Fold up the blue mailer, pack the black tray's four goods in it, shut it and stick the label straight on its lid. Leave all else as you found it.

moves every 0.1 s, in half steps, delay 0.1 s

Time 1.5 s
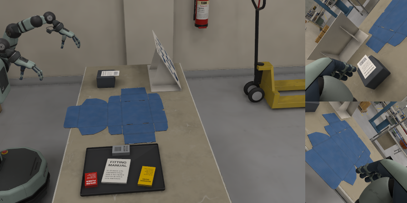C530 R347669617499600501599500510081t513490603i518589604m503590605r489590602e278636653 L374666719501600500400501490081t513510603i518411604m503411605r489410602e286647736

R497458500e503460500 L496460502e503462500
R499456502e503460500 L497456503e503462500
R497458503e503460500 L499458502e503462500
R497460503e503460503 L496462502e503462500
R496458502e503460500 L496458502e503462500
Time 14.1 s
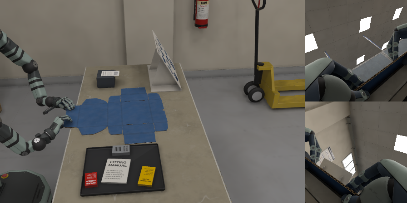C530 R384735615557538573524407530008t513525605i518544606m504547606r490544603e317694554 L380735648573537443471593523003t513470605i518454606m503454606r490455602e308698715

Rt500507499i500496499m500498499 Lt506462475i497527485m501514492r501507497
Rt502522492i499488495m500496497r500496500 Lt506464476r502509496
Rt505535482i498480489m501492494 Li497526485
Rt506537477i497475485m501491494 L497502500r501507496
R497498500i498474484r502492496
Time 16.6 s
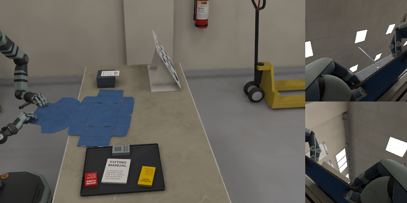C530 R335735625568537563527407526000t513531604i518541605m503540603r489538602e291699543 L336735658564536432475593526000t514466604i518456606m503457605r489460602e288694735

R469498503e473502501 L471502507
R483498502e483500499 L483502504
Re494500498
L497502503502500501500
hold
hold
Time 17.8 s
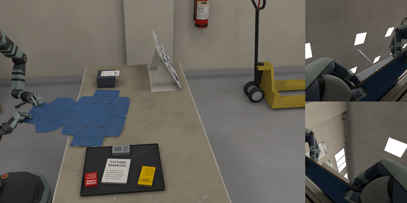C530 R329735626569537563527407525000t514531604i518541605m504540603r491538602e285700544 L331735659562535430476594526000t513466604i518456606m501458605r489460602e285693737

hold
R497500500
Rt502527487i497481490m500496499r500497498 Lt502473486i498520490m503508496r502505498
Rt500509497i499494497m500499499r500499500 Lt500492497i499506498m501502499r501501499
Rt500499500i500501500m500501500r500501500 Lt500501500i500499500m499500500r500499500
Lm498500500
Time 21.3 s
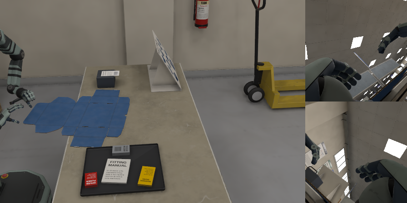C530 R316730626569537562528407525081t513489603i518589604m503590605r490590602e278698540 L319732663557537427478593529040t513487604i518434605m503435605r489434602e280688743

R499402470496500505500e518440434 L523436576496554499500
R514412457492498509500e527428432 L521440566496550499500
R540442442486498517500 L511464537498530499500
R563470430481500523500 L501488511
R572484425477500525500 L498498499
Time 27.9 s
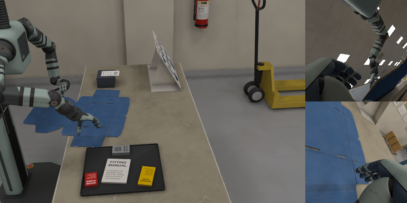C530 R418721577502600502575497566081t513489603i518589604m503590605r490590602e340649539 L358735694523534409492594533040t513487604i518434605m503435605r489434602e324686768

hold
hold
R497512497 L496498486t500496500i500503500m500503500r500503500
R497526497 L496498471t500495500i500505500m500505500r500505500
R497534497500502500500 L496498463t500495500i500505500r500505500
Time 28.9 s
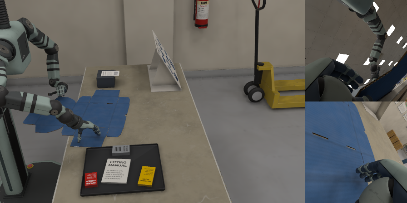C530 R417732575502600502575498566081t513489603i518589604m503590605r490590602e341653540 L357735682523534409492594533022t513479605i517444605m503444605r490444602e329688765

R499498502 L497500482t500496500i500505500m500505500r500505500
Lt500496500i500505500m500505500r500505500
L497498500t500495500i500505500m500505500r500505500
Lt499501500i500505500m500505500r500505500
Li500506500m500505500r500505500
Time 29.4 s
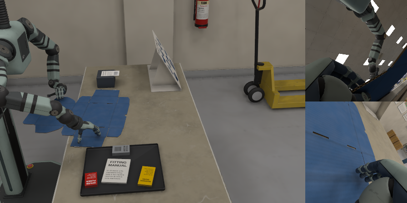C530 R418732575502600502575498566081t513489603i518589604m503590605r490590602e341653540 L357735678523534409492594533009t513473605i517451606m503452605r489451602e330689763

Li500506500m500505500r500505500
R497504500 Lt500496499i500502499m501500500r500504500
R497510500 L499500502t501490498i500503498m501501499
R497512503 Lt501486497i500505497m500502499r500504500
R499512502 Lt501487497i500504498m500503499
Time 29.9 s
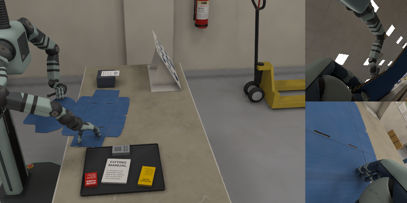C530 R418733575502600502575498566081t513489603i518589604m503590605r490590602e341654540 L357735678523534409492594533002t513472604i517459605m504456605r489457602e331689763

R497508500 Li500505497m500503499r500503499
Lt501488496r501504498
hold
Rt500502501 Li499504498r501503499
L499496502500502503500e496494507
R496510499 L502478501502502517500
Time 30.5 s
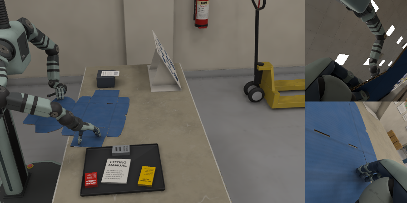C530 R418734575502600502575497566081t513488603i518589604m504589605r490590602e342654541 L357735678523534409492594533000t513471604i518459605m504458604r489459603e331689763

R496514499 L506460499503502531500
R496516499t500503501 L507450501502502538500
R496518499m499501500 L510450500502502538500
R496520499m499502501 L516450500501502537500
L521448499499502538500
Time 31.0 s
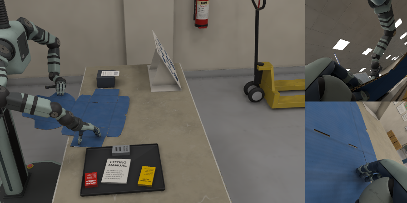C530 R418734575503600502575496565081t513488603i518589604m504589605r490590602e342654541 L358725678512540409468588535000t512471604i517460605m504458604r489458603e332679771

Rt500505502 L526448500498502540500
L528448500498502540500t502486496i500501499m500501500r501504498
Rt500505502 L530450499498502537500e493466521
L534452497498500537500
Rt499505502 L538456498497500539500i500499500
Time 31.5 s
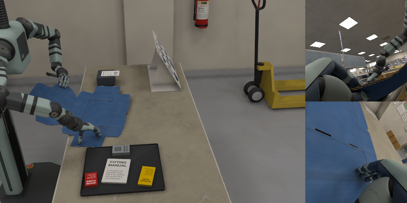C530 R418734575503600502576496565081t513488603i518589604m503589605r490590602e342654541 L364711678496540408440572534000t512472605i517462604m503458604r490458603e332668778

Rm500502500 L544458497497498539500i500499500
L545460496497498539500
Rt499505501 L545462496497498539500
Rt499506502 L548466495498498540500
L551470495498498540500
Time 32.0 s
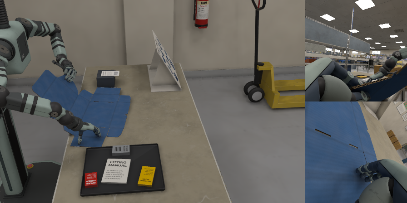C530 R418734575503600502576497565081t513488603i518589604m503590605r490590602e342654541 L374700677484533407417547531000t512472605i517461604m503458605r490458603e334661780

L553474495498496537500
Rt498506502 L556478495498494537500i500499500
Rm500502501 L556480495497492539500
R496520499t498507502 L558482493497492539500
L556486492498492537500i500498500e523492491
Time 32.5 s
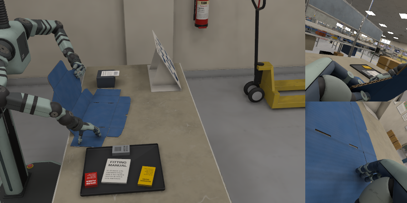C530 R418734575503600502576497565081t513489603i518589604m503590605r490590602e342654541 L389692677478523405405515526000t512472605i517462604m503458604r490458603e339656779

L558492493501492537500e525494489
L559498491502492538500e530492486
L559502491505490538500
L559506491505490538500t503485495
L557508490505490538500
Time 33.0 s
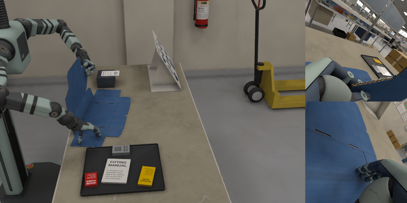C530 R418734575503600502576496565081t513489603i518589604m503590605r490590602e342654541 L404690676479516404403482518000t512472605i517461604m503458604r490458603e347654776

L556512489505490538500
L554518490508490538500
L553524489509492539500
L552528491509492539500t502485495r500505497
L549532491511492537500
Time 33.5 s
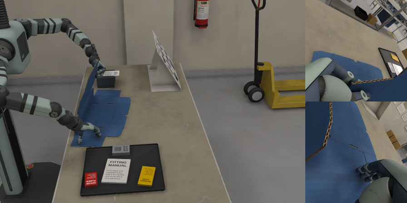C530 R418734575503600502576496565081t513489603i518589604m503590605r490590602e342654541 L420692675482514403414449508000t513472605i517461604m503458605r490458603e358650769

L547534490511492537500
Rm500503500 L545540493512492539500
L542546493514492537500
Rt498507502 L538550492514492537500
L535552492515494538500t501485495
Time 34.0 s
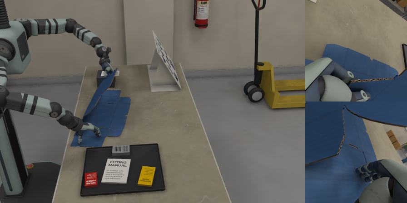C530 R418734575503600502576496565081t513489603i518589604m503590605r490590602e342654541 L435700674485517402436423497000t513472605i517461604m503458605r488457603e369647756

L532556493515496538500
L528554494512496536500
Rt499508502 L515534494508498522500t500486495r502506497
Rm500502500 Li500500499
L495506496t500486495i500501499
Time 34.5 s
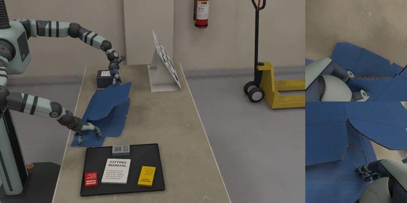C530 R418734575503600502576496565081t512489603i518589604m504590605r490590602e342654541 L444711673484521404462409486000t514471605i517460605m503458605r488457603e379648736

Lm500502499
hold
hold
L478488498496504486500
L460468498492506472500t501477490i500506496m501505497r502507497
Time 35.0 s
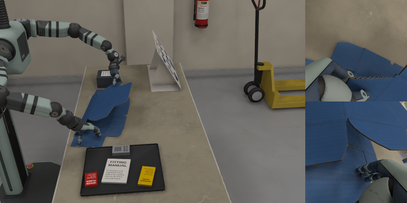C530 R418734575503600501576497565081t512489603i518589604m504590605r490590602e342654541 L443711673484522404462409486000t514471604i517460605m503458605r489457603e379648736

L452460499488508467500t503465480i499514492m501509495r502509496e459508588
Rm499501501 L452460499487510466500t504461475i498518489m501511494r502510495
L452462499488508464500m500511493
R496518499t500509502m499501501 L449464499488508464500r501511494
L446468500488510467500r501510494
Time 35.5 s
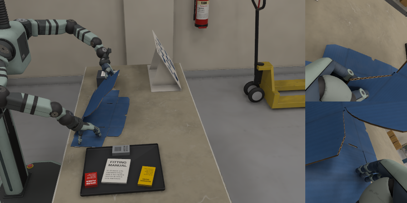C530 R418734575503600502576497565081t512489603i518589604m504590605r490590602e342654541 L432699674485517402432426498000t513468604i518460604m504458604r490457603e368649757

R496520499t501509502 L443474500488512467500r502511494
Rm499500500 L440476500488512467500
L439480502490512471500
L439498502492512488500
L442516501496512507500t505461475i498516491m500510494
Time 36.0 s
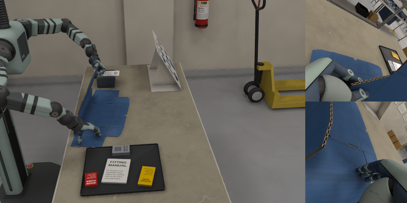C530 R418734575503600501575497566081t512489603i518589604m504590605r490590602e342654541 L417692675480513403414451511000t513469604i517461604m504458604r488457602e356651770

Rt502509503 L459534500502508525500
Rm499499501 L480544499506504536500
R496520499 L488538498506502528500
Rt502509502 L488526498
L479510501502502491500m499510494r504511494
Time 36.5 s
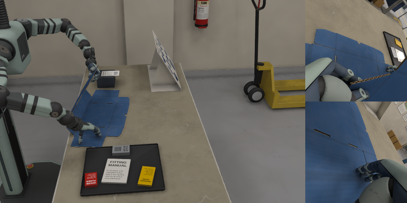C530 R418734575503600502575497566081t512489603i518589604m504590605r490590602e342655541 L409698675474510404424436514000t513469604i518460604m505459604r488458602e355651771

L470496501500502474500e472512518
Rm498499501 L469490500498500467500
Rt502510503 L469488500496500463500m500510495r502509495
Rt502510503 L469488500498500462500
Rt502511503 L469488500498502465500
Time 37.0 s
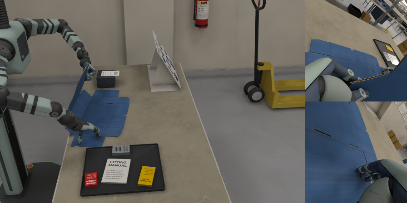C530 R418734575503600501575497566081t512489603i518589604m503590605r490590602e342654541 L402696676477515404410459515000t513469604i518460604m505459604r490458602e348653775

L469486500496502463500
Rt503511503 L469486500496500463500m499511493
L469486500496500463500
L472486500497502466500
L483492502498502480500
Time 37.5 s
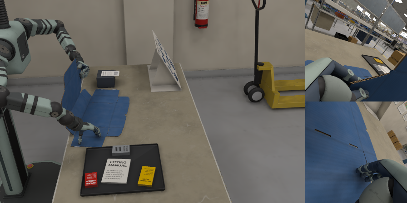C530 R418734575503600502575497566081t512490603i518589604m503590605r490590602e342654541 L393692676483520403402494516000t513469604i518460604m504459604r490458602e341655779

Rm498498502 L496496502499500494500m501510494
hold
hold
Rm498497501
hold
Rt502510502e509494502
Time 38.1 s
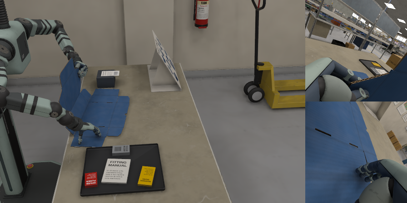C530 R418734575503600502575496566081t513490603i518589604m504590606r490590602e342654541 L392692676484520403401500516000t513469604i518460604m503458604r490458602e339656780

Re514484501
Re516486503
Re513488503
Re510488503
R494520498t503511503e515488504
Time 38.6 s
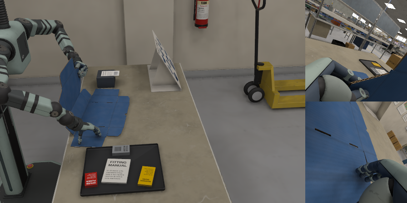C530 R418734575503600502575496566081t513489603i518589604m503590605r490590602e344650541 L392692676484520403401500516000t513469604i518460604m503459604r490458602e339656780

R495520496499500502500t503512503e515488504
Rt503511503e515490504
R495518496497502503500m498497500e516488506
Rt502510502e518484507
R495518496t501509502e518486507
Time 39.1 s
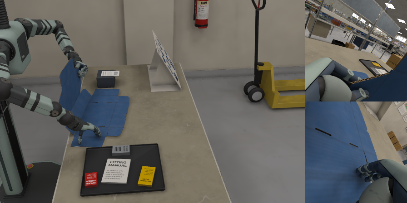C530 R418734575503600502575496566081t513489603i518589604m504590605r490590602e347645541 L392692676484520403401500516000t513469604i518460604m503458604r490458602e339656780

Rt501508502e519482508
R495518493t501508502e521482509 L500498500
Rt501507501m498496502e522482511
R494516492e524482512 Le500500500
Rt500506501e527480514 Le499498502
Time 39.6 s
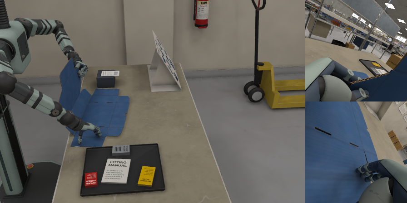C530 R418734576503600502575497566081t514489603i518589604m504590604r490590602e352639543 L392692676484520403401500516000t513469604i518460604m503458604r490458602e339656780

R495516493499502502500t499504500e530482520
Re532482521
R495516493e535484524
Rm498494502e537482528
Rt498504501e541488531 Lm502511493
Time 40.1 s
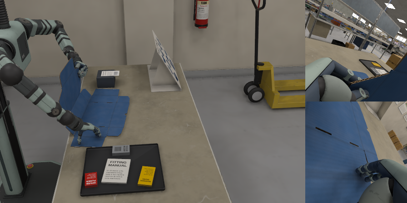C530 R418734576502600502575497566081t514490602i518589604m504591605r490590602e358632548 L392692676484520403401500516000t513469604i518460604m503458604r490458602e339656780

R496516492e542492534
R495516491m498493502e540494536
Re542498540
R494496485t498512503i499494501m499494500r500497500e527484530
R493454474t498514502i499490501m500492500r500493500e495452509
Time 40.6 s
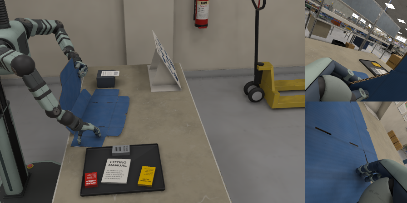C530 R418734576503600503575496566081t514490603i518589604m504591605r490590602e368626557 L392692676484520403401500516000t513469604i518460604m502458604r490458602e339656780

R496414471t499514501i500488500m501491499r500491500
R492394472498498499500t500511500i500489500m501491500r500490500 L494498501500500500500t504462475r501506497
R487396481498486499500t500503500i500490500m500490500r500490500
R483404496499464502500t500502500i500495500m500489500r500489500 L497500503
R478418508500448503500t500502500i500496500m500495500r500496500
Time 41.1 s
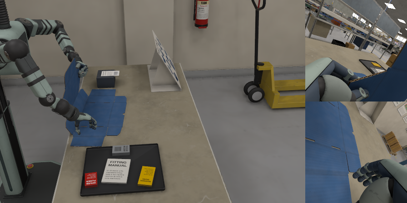C530 R416714570503600502572497569054t512508605i517572605m504577605r490577602e362609557 L392692676484520403401500516000t513468604i518459605m502459604r490460601e339656780

R476436517502440501500m500495500r500496500
R472450521502438501500t500499500m500499500r500497500
R472454524500436503500t500504500i500496500m500497500
R471456526500436503500t500501500i500499500m500499500
R471456526502438501500t500503500i500498500m500498500
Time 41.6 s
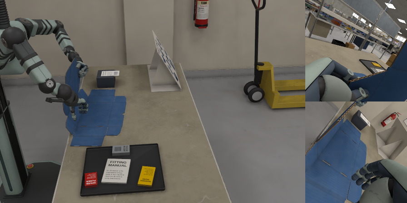C530 R410696574500600503525497597047t512509605i517568605m504569605r490569602e361599563 L393692676484520403401500516000t513468604i518458605m502459604r490460601e339656780

R471458526502438501500t500500499i500501500m500499500
R472456524502436501500m499500500
R471456526502436501500t500499500m500501500
R471456526502438501500i500501500
R471456526500438503500 Lt503462475i498519490m502511493
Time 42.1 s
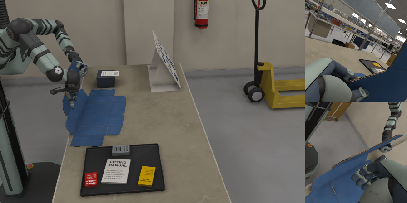C530 R403684580498600503465496593044t512511604i517567605m503568605r490569602e365594572 L393692676484520403401500516000t514468604i518458605m502459604r490460601e339656780

R472458524500438503500
R472458524502438501500
R471456526502438501500
R471456526502438501500 Lt502463475i498520489
R471456526500438503500
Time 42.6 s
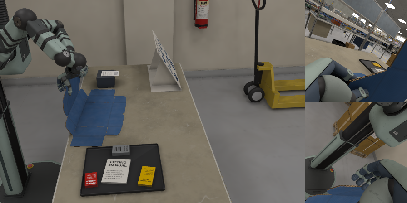C530 R396672587496600502418495557046t512510605i518568605m504569605r490569602e367587588 L393692676484520403401500516000t513468604i517458605m504459604r490460601e339656780

R470456524500438503500
R470456524502436501500
R476466519502450501500
R487484510500476503500
hold
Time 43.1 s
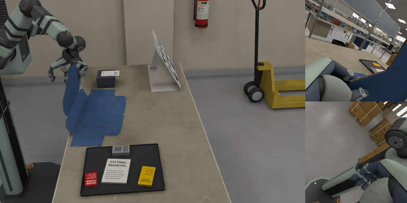C530 R389661594494600500400494503046t512510605i518568605m504569605r490569602e365581613 L392692676484520403401500516000t513468604i518458605m504459604r490460601e339656780

R498502493500500500500
hold
hold
hold
R506496534501496498500
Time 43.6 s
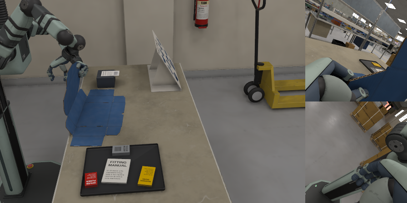C530 R389660594494600500400494501046t512510605i518568605m504569605r490569602e365582615 L393692676484520403401500516000t513468604i518458605m504459604r490460601e339656780

R518494566501492498500
R522494577500492500500
R520494576500492500500 Li498520488r501505498
R517496574501492498500
R514500571501494498500
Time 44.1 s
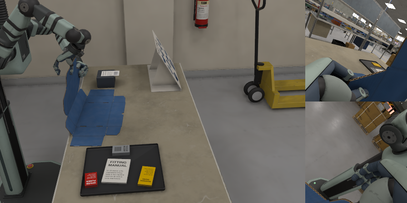C530 R393659610494600499400494495046t512510605i518568605m504569605r490569602e364581610 L393692676484520403401500516000t513468604i518458605m504459604r490460601e339656780

R506508565
R500516560501498498500
R497520554
R495520553
R494520552
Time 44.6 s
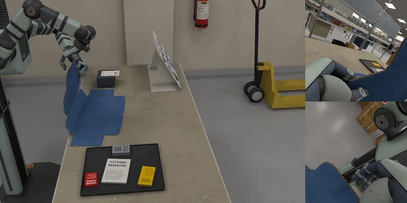C530 R396661628495600500401495491046t512510605i518568605m504569605r490569602e367584612 L393692676484520403401500516000t513468604i517458605m504459604r490460602e339656780

R495522550
R495522550
R495520547
R494512529
hold
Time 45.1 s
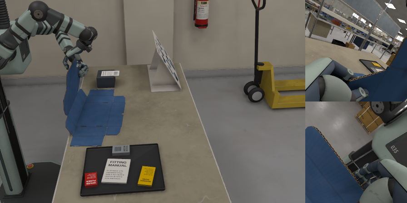C530 R395667643495600500400495491046t512510605i518568605m504569605r490569602e371588619 L393692676484520403401500516000t513468604i517458605m504459604r490460602e339656780

hold
hold
hold
hold
R497500495
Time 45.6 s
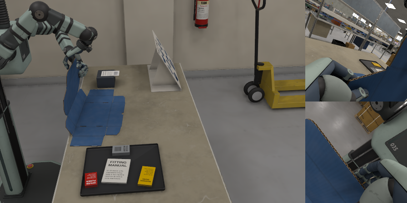C530 R395667644495600500400495491046t512510605i518568605m504569605r490569602e371589619 L392692676484520403401500516000t513468604i517458605m504459604r490460602e339656780

hold
R497500495
hold
hold
Rt500501500i500499500m500498500r500499500 Lt501468481i499517491m500509494r501504498
Rt500505500i500495500m500495500r500495500 Lt499487495i499507497m500504498r500502499
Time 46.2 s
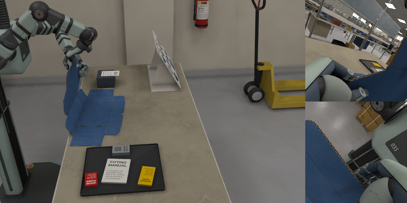C530 R395668643495600500400495491046t512510605i518568605m504569605r490569602e371588619 L393692676484520403401500516000t513468604i517458605m504459604r490460602e339656780

Rm500495500 Lt500501500i501500500m499500500r500499500
Rt500505500i500495500m500495500r500495500 Li501499500m499499500
Rt500504500i500495500m500495500r500495500 Lr500499500
Rt500504500i500495500m500495500r500494500 Lt500499500i500499500m500499500r500498500
Rt500504500i500495500m500495500r500494500 Lt500501500i500497500m500497500r500497500
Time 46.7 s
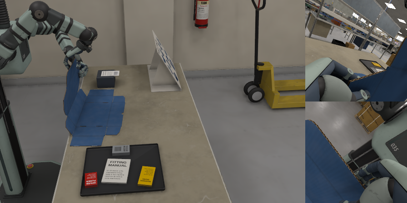C530 R395668643495600500400495491033t513516605i517562605m504562605r490562602e371588619 L392692676484520403401499516001t514470604i518456605m504458604r490459602e339656780

Rt500505500i500495500m500495500r500494500 Lt499505499i500491499m500492500r500492500
Rt500505500i500495500m500495500r500494500 Lt499510500i500488500m500488501r500486501
Rt500505500i500495500m500495500r500494500 Lt499511500i500487500m500487501r500489500
Rt500505500i500495500m500495500r500494500 Lt499511501i500488501m500487501r500489500
Rt500505500i500495500m500495500r500494500 Lt500506500r500490500
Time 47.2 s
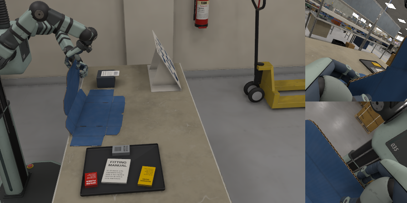C530 R395668643495600500400495491020t513522605i517555605m504555605r490554603e371588619 L393692676484520403401499516017t513477604i518446605m504448605r490449602e339656780

Rt500505500i500495500m500495500r500494500
Rt500505500i500495500m500494500r500494500
Rt500506500i500494500m500494500r500495499 Lr500498500
Rt500506500i500494500m500494500
Rt500506500
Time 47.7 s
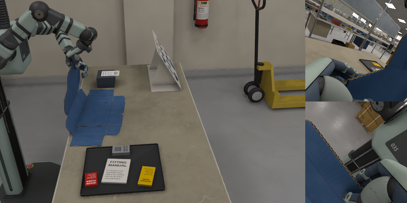C530 R395668643495600500400495491004t513530605i517547606m504546606r490544603e371588619 L392692676484520403401499516035t513484604i518437606m504437605r490437602e339656780

Rt500507498i500495498m500498499r500497500
Rt502523490i499487494m500494496r500495500
Rt505535478i498479488m501490493r500496500
Rt506539473i498477486m501488492r501494497
Rt506539473i497476486m500488493r502492496
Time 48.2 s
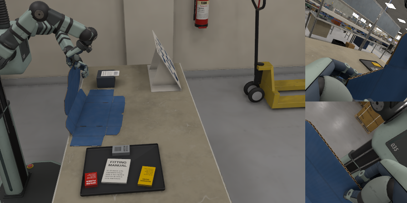C530 R395668643495600500400495491000t513533605i518543605m504543605r489541603e371588619 L393692676484520403401499516035t513485604i518437606m504437605r489436602e339656780

L499498502
Rt505538474i498475486 L503492528
Rr501494497 L507486558
L504484573
L497482576
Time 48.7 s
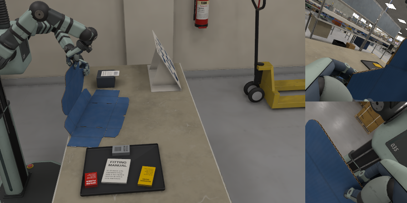C530 R395668643495600500401495491000t514534604i517544606m503542605r490539602e371588619 L394690683484520403401499516035t513485604i518437606m504437605r489436602e335653782

L489482574
L480484572
L474484572
L474484569
L481488542
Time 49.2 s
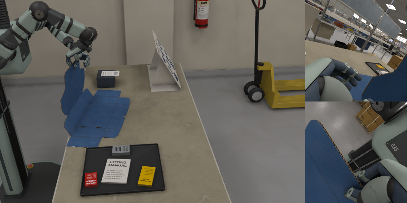C530 R395668643495600500401495491000t514534604i517544606m503542605r489539602e371588619 L391686702484520403401500516035t513485604i518437606m504437605r489436602e319645788

hold
L500498497
Rt504537475i498474485m501489494r502494497
hold
hold
